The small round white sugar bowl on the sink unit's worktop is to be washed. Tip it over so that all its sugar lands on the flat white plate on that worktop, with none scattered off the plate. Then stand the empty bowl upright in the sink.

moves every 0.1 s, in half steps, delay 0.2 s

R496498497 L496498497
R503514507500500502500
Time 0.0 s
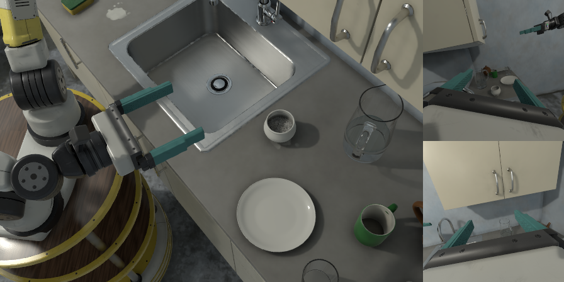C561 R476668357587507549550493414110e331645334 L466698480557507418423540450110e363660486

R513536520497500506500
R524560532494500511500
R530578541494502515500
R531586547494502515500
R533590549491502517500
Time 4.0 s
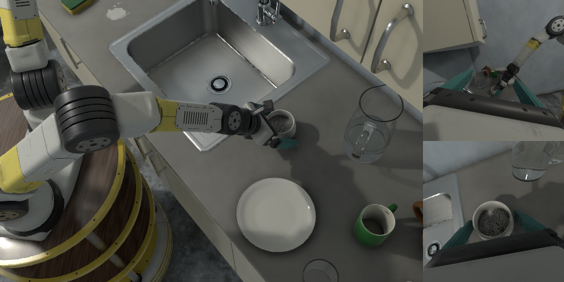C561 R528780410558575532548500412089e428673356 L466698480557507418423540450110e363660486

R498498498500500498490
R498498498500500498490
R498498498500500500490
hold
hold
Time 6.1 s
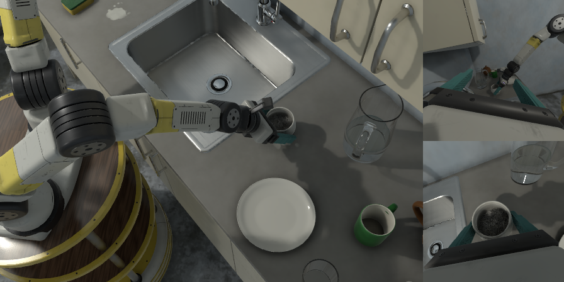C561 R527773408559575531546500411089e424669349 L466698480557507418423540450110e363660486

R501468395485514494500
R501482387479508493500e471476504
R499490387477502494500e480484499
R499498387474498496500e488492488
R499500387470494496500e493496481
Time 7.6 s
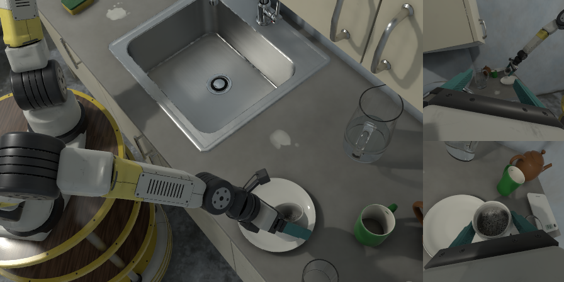C561 R528765334567574498555449434089e412662327 L466698480557507418423540450110e363660486

hold
hold
hold
R496498499494492499500
R496498499486484500500
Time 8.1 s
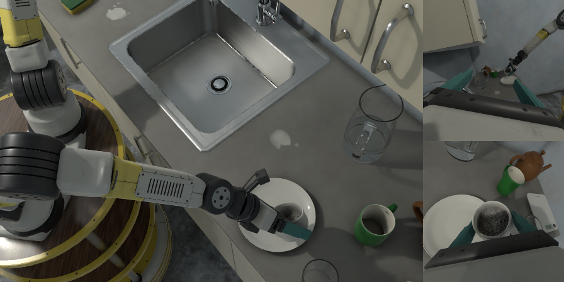C561 R528765334567574498555449434089e412662327 L466698480557507418423540450110e363660486

R498496498478476499500
R498494498470468498500
R498494498464460497500
R498494500458454496500
R498496498454452495500
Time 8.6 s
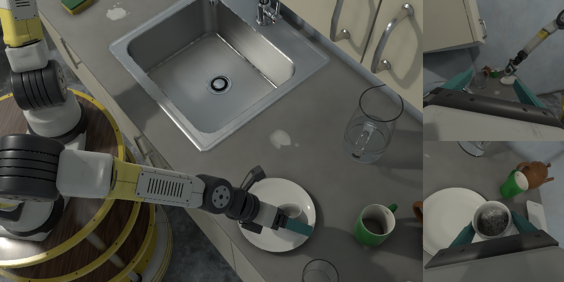C561 R528765334568573498567437459089e412662327 L466698480557507418423540450110e363660486

R498496498453452493500
R499498496453454491500
R501498494453454491500
R500498498451454489500
R500496500449456486500
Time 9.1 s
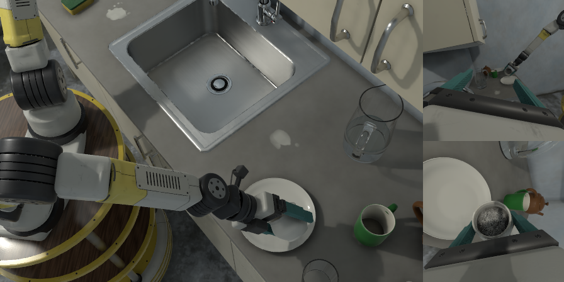C561 R529764334573569498567429522089e411663323 L466698480557507418423540450110e363660486

R500496502448458484500
R499496506448460484500
R497496508450464482500
R497494508454470481500
R501494504463476480500
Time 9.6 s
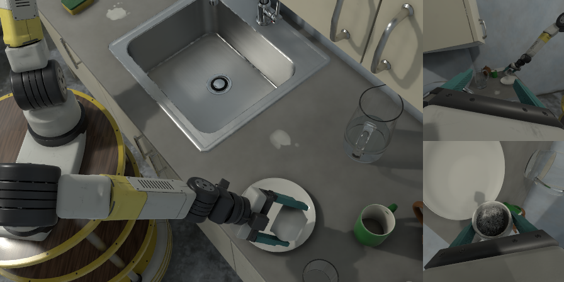C561 R529764335582558498539448576089e411666316 L466698480557507418423540450110e363660486

R508494499470482483500
R514494498476488484500
R522494501480492485500
R527496506484494487500
R532496513486494488500
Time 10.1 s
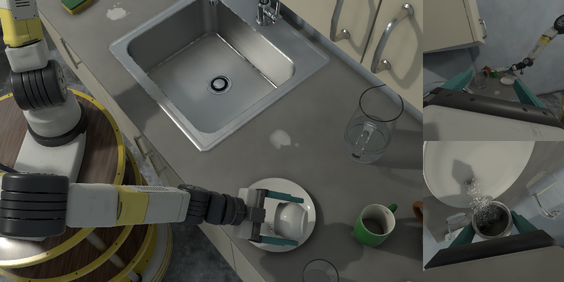C561 R532763336590543498516471594089e416670314 L466698480557507418423540450110e363660486

R531492523488494486500
R526492530488496486500
R516490539490498486500
R505490545492498485500
R493488545494498485500
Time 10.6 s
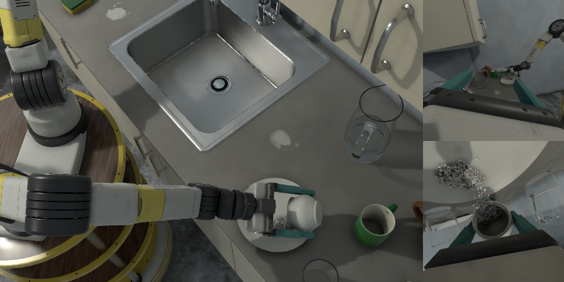C561 R541762342595531497508483598089e424675318 L466698480557507418423540450110e363660486

R482486542496498485500
R469488534498500484500
R460494526498500484500
R456496512500500484500e509514493
R454494499500500484500e506514485
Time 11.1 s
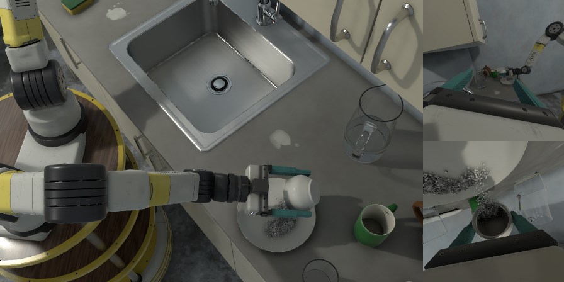C561 R536760353598517497505486599089e427678323 L466698480557507418423540450110e363660486

R454490485500500484500
R457484475500500484500
R467480463500500486500
R478480456500500486500
R493480454500500488500
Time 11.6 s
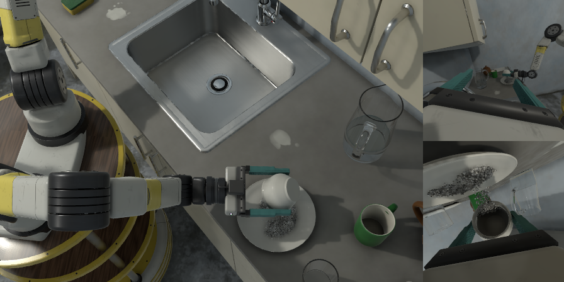C561 R524757350600502497503485599089e427679318 L466698480557507418423540450110e363660486

R503484454499500490500
R512486459499500492500
R519488468499500494500
R519488479501500496500
R514490486501500496500
